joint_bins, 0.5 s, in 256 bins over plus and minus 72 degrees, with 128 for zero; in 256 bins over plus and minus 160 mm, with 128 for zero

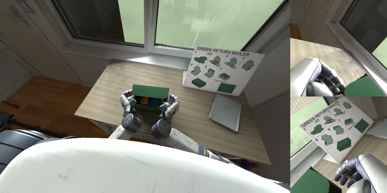R joints 10 21 -65 122 -54 -93 150, 455 -66 871, 86 34 -38, 37 -93 0, 32, tips 15 23 124, 21 70 125, 4 71 125, -13 71 121, -28 74 110. L joints -16 9 -33 127 -63 -67 138, 456 151 872, 90 -23 -37, -25 -97 0, 0, tips 15 -38 124, 22 -53 125, 4 -53 125, -12 -59 121, -27 -50 110. Torso joints 677. Base. Head 10 57. Camera 119 12 1375, 54 9 -84, 17 -99 0

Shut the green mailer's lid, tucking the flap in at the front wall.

137 151 138 152 168 132 87 131 128 123 128 128 133 128 128 133 128 128 133 128 128 133 128 128 128 128 128 128 128 128 0 128 128 128 128 128 128 128 128 128 128 128 128 128 128 128 129 128 128 128 128 128
